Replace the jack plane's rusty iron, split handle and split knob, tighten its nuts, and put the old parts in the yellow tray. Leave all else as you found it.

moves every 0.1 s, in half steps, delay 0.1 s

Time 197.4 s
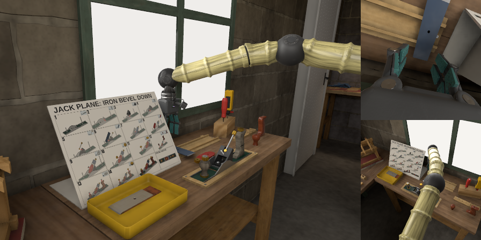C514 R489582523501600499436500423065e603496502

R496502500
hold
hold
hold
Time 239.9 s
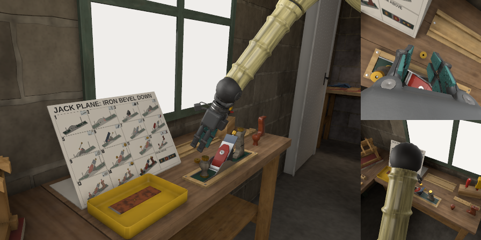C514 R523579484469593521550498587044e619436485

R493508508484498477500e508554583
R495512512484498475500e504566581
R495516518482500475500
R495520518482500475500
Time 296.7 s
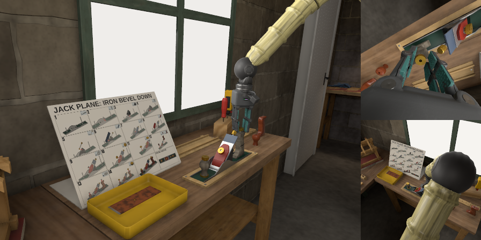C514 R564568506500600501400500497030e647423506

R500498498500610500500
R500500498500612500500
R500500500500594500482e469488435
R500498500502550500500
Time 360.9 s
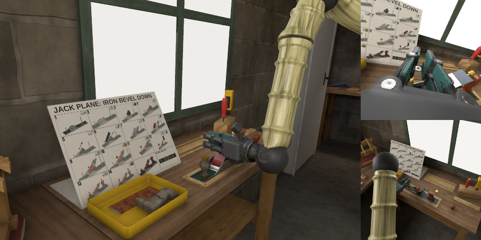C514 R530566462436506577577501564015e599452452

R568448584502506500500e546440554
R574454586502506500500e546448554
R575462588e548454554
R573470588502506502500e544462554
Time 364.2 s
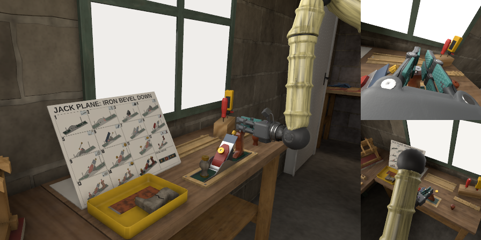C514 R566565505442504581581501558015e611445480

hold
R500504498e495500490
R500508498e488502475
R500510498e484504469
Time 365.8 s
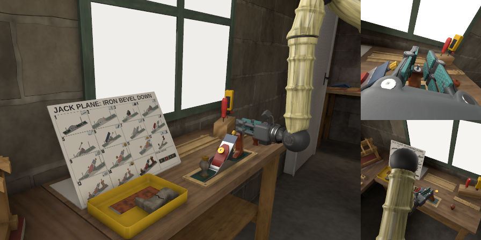C514 R566566504442505581581501559024e608445472

R498452480485500491500e555428512
R493458483479500486500e565426517
R487472491477500484500e566434525
R484484497477500482500e560448531
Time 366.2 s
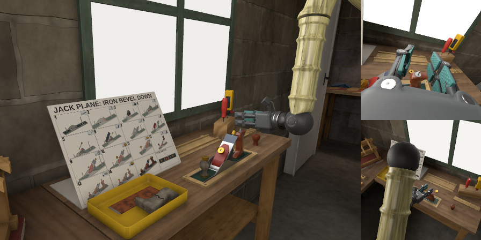C514 R565557501443519580581501558043e618431474

R484492503475500482500
R479498508468500477500
R473504514460500473500
R470512522456498467500e571474564
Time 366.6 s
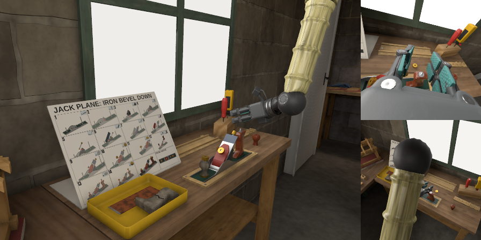C514 R561556502448544573582500558043e631422482

R468522528455496462500e558486559
R470526528461490463500e534490527
R476526524469486463500e508492499
R480524521475482466500
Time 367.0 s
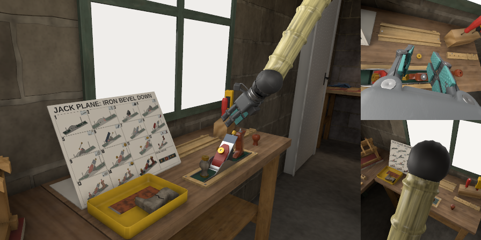C514 R554561508462575554578496562043e641418492

R480524521476480470500
R484528525478478470500
R486532527480478470500
R484536525476476472500
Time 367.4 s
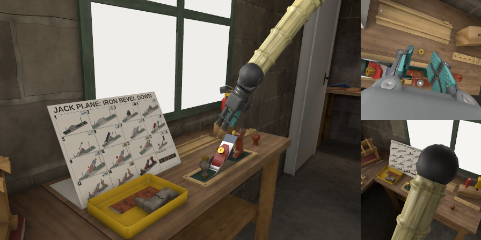C514 R550567514476591533565489576043e642425503

R486544527472474470500
R490546529472478474500
R494542526475486480500
R497534516479492486500
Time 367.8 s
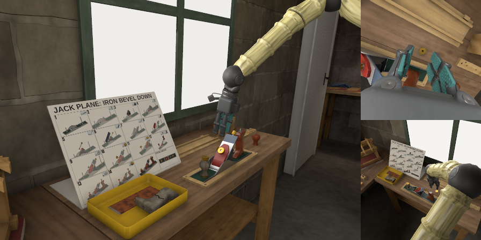C514 R547576519490598514552493585043e645441522

R499528510483496489500
R503528510487498491500
R503528512489500493500
R501520508492500495500
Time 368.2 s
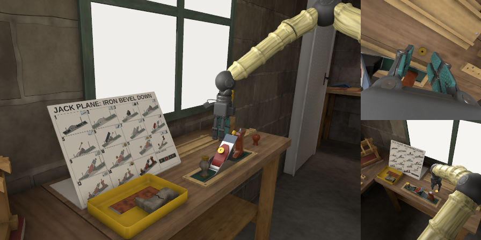C514 R547583522499600502549499587043e645453531

hold
hold
hold
hold
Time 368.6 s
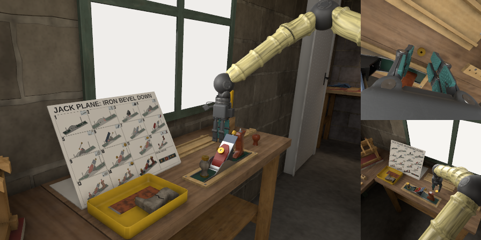C514 R547584523500600500549500587043e645457532

R500508500500500500492
R500518500e496514504
R500530500e492520503
R500540500e486522501
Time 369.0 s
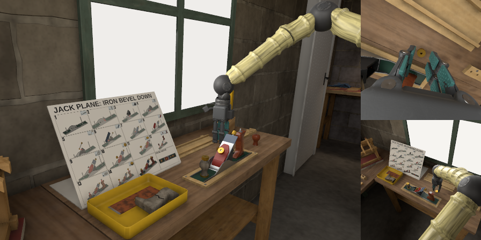C514 R547588523500600500549500587035e644459533

R500542500e484522501
R500534500e488518501
R502524498e492512499
R500514498e494508500
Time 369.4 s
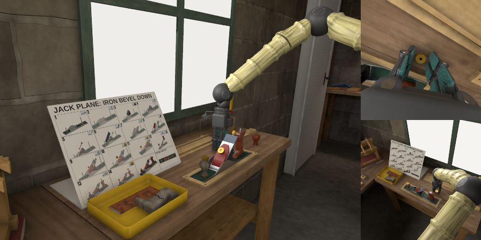C514 R547595523500600500549500587035e641463533

hold
hold
R500500500500500500476
hold
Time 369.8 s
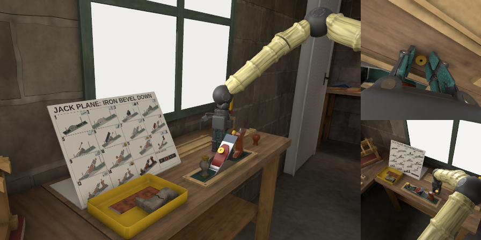C514 R547597523500600500549500587035e640464533

hold
hold
hold
hold
R502486498
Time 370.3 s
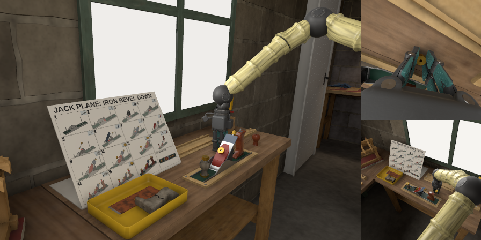C514 R547597523500600500549500587019e640464533

R502472498
R502452496500500500490
R505434492500496500500
R511412483500488500500
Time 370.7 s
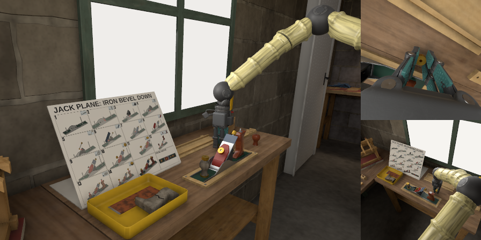C514 R548590523500600500549500587019e644458533

R522398474500482500500e550448504
R535392459500476498500e560446507
R544394449500470498500e564448505
R546408445500468498500e558454503
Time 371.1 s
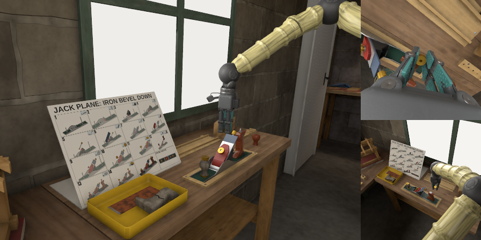C514 R552571518499600500538500593018e653450534

R546428447500472498500e550464504
R537454457500478498500
R527476468498484498500
R518494479498490498500
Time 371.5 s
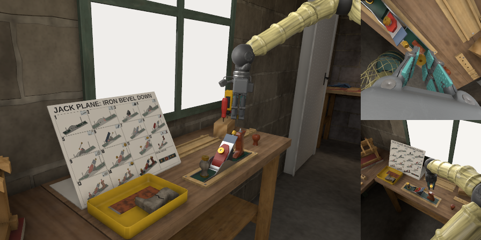C514 R562555507499600501518500598018e665441535

R511504487
R507506492
hold
hold
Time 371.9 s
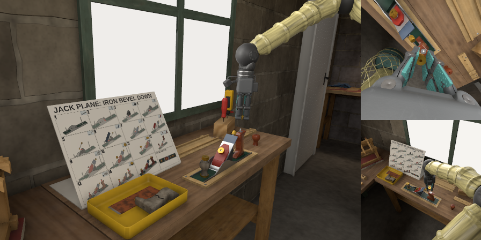C514 R564555504500600500513500599018e666441535

hold
R500510502
R500522504
R499534508502500500500
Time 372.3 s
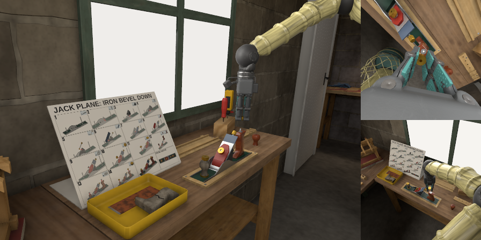C514 R565557505500600500513500599018e666441535

R501538510
R501532508
R500520502
R500508500
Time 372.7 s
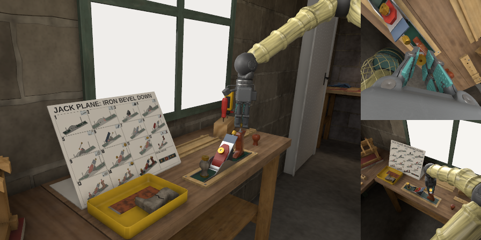C514 R564564507500600500513499599018e663444535

hold
hold
hold
R500500498
R500502498
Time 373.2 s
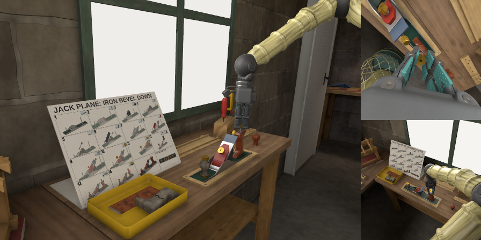C514 R564565507500600501513499599018e663444536

R500504498
R500506498
R500508498
R500506498
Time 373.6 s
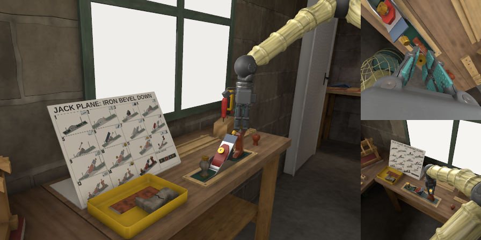C514 R564566506500600501513499599018e662444535

hold
hold
R500502500
R500506500500508500500
R500504500500548500500e493488487
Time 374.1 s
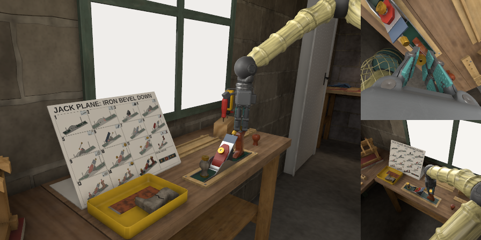C514 R564567507500600501514499599018e661445535

R500500498500590500500
R500500498502608500500
R500500498502612500500
R500500498502612500500e474454446
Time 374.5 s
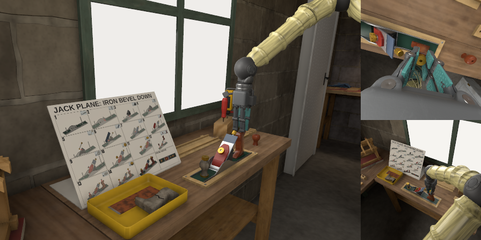C514 R564568507500600500571500570018e659439530

R500500498502612500500
R500500498502612500500
R500500498502612498500
R500500498502612498500
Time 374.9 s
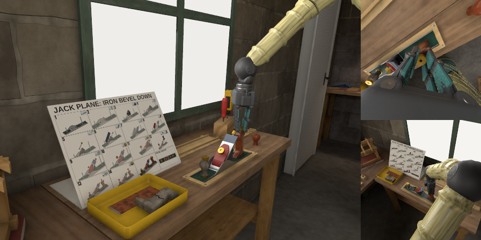C514 R564567507499600500600501493018e653429517

R500500498502612498500
R500500498502612498500
R500500498502612498500
R500500498502612498500
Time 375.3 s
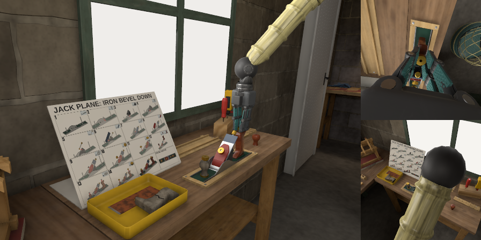C514 R564567507499600500561501421018e645421501

R500500498502612498500
R500500498500610498500
R500500498500610498500
R502500498500612498500
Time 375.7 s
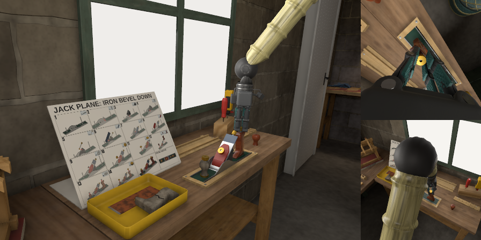C514 R564568507499600500481500402018e637417484

R500500498500612498500
R500500498500612498500e462504425
R500500498500612498500
R500500498500612498500
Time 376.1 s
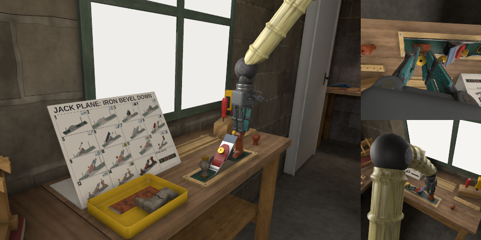C514 R564568507499600500409499459018e628417464

R500500498500610498500
R500500498502612498500
R500500498502612498500
R500500498500612498500
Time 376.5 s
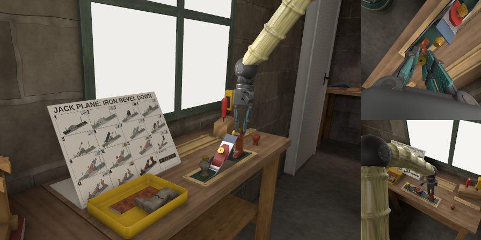C514 R564568507499600500409499541018e620421446

R500500498500604498500
R500500498500564498500
hold
R500500500500502500500
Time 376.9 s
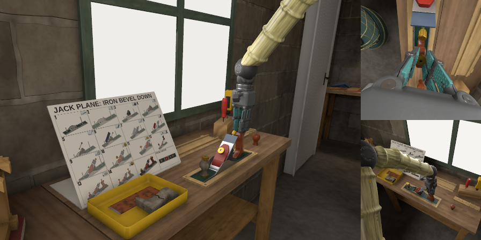C514 R564568506499600501439499580018e615426437

hold
hold
R500500498500500500511
hold
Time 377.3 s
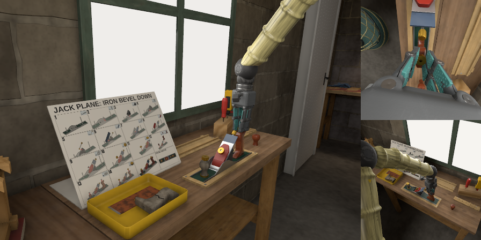C514 R564568506499600501440499580019e615426437

hold
hold
R500498500500492500500
R500500500500452500500
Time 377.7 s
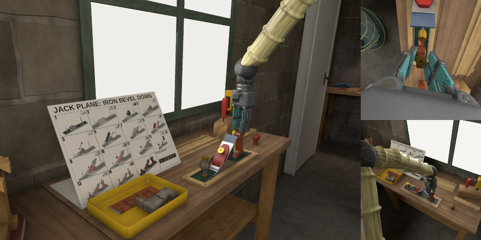C514 R564568506499600500439499579030e615426437

R502500500500410500500
R502498500500392500500
R502498500500388500500
R500500500500388500500
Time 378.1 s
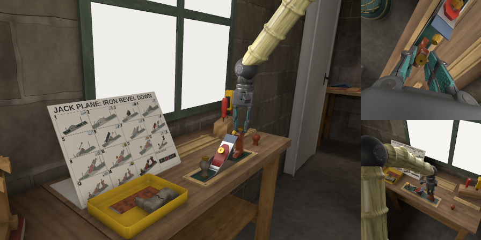C514 R565568507499600501403499526030e620421447

R500500498500388500500
R500498500500388500500
R500498500500388498500
R500498500500390500500
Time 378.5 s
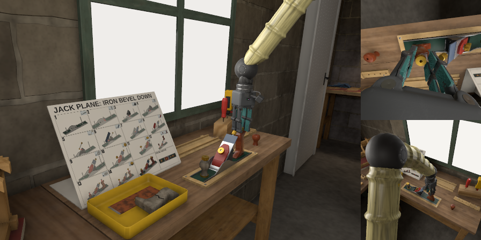C514 R565568507500600501417500444030e628417464

R500500498498390500500
R500500498498388500500
R500500500500388500500
R500500500500390500500
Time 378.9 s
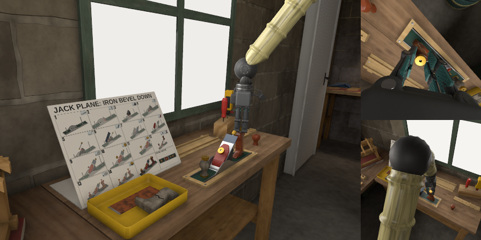C514 R564568506500600501487500401030e636416481

R500500498500390500500
R500500498500388500500
R500500500498388500500
R500498500498390500500
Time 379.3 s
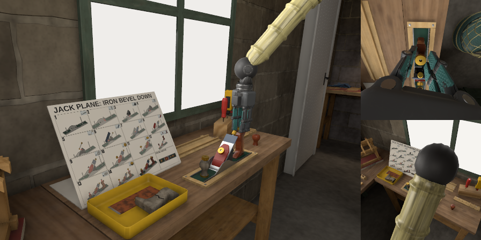C514 R564568506500600501573501432030e645421502

R500498500500390500500
R500500498500388500500
R500500498500388500500
R500500500500388500500
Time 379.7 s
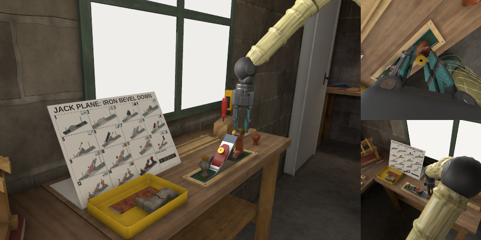C514 R564568506500600501600500509030e653429518

R502500500500388500500e533552567
R500500498498388500500
R500500498498390500500
R500500498500390500500
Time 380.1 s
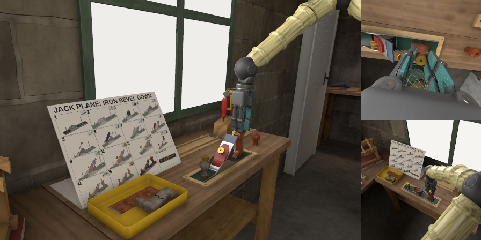C514 R564568507500600500567500574030e658438528

R500500498500396500482
R500498498500434500500
hold
hold
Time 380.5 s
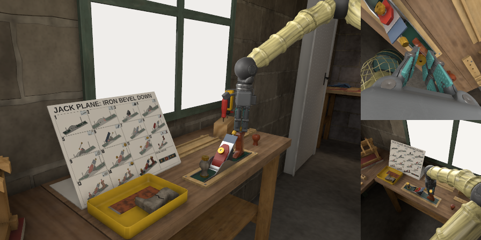C514 R564568507499600501513500599019e662445536

R500500498500508500500
R500500498500546500500e493488489
R500500498500590500490
R500500498500610500500
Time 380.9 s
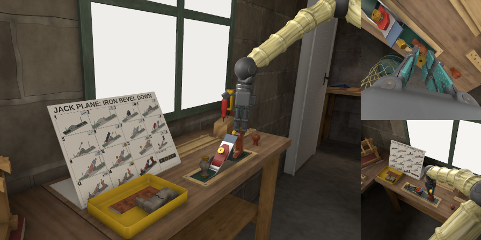C514 R564568507499600501536500593019e661444535

R500500498500612500500
R500500498500612500500
R502500498502612498500e470454442
R500500498502612498500
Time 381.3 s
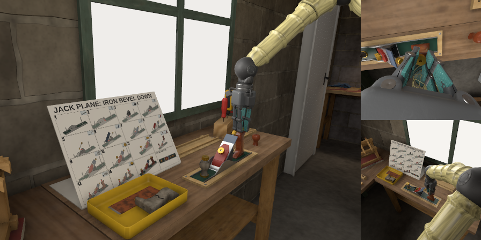C514 R564568507499600500597501524019e655432521

R500500498500612500500
R500500498502612500500
R500500498502612498500
R500500498502610498500
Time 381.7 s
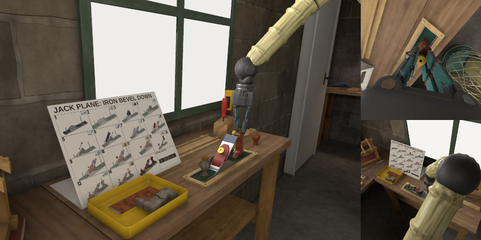C514 R564568507499600500582501443019e648423506

R500500498502610498500
R500500498502612498500
R500500498502612498500
R500500498502612498500
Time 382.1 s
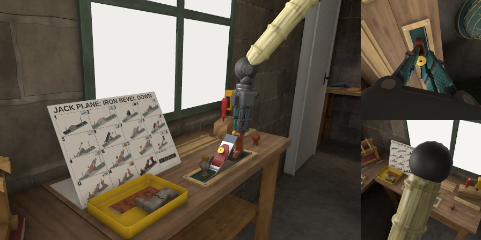C514 R564568507499600500513500401018e640418489

R500500498502612498500
R500500498500612498500
R500500498500612498500
R500500498502612498500
